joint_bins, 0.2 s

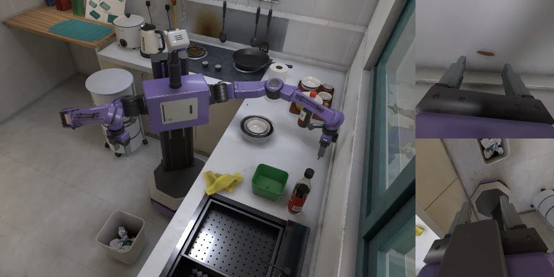R joints 105 85 107 132 54 147 -143, 331 -310 941, 0 0 -100, -71 -71 0, 60. L joints 128 67 40 49 -39 -103 51, 493 678 853, 5 5 -100, -69 73 0, 71. Torso joints 575. Base. Camera 1284 -175 1899, -68 20 -70, 26 96 2

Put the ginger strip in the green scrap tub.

128 128 128 128 128 128 128 162 126 129 127 129 127 132 126 193 128 128 128 128
